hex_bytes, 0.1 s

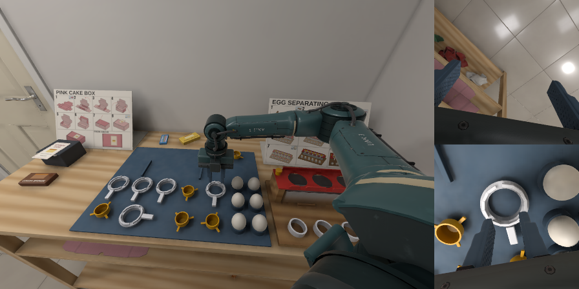R -3 429 390, 0 100 0, 100 0 -7, 31. L -553 303 -84, 0 100 0, -86 0 -51, 110. Base. Head -31 35. Camera 510, 0 58 81, 100 0 0

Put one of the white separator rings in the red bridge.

7A47F5829800800800B6D800800800800800800000800800800800800
